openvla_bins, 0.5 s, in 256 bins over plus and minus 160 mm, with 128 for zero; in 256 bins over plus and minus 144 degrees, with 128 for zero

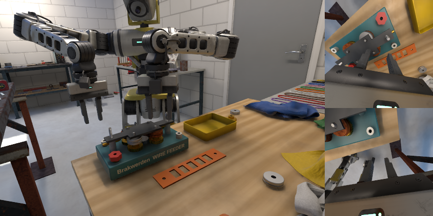R -228 33 600, 5 94 33, -84 21 -50, 33. L -7 21 551, 5 95 32, 98 2 -19, 48. Base. Camera 327, -5 -95 -32

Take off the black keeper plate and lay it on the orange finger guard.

128 128 128 128 128 128 75 86 137 124 130 163 139 110 128 128 128
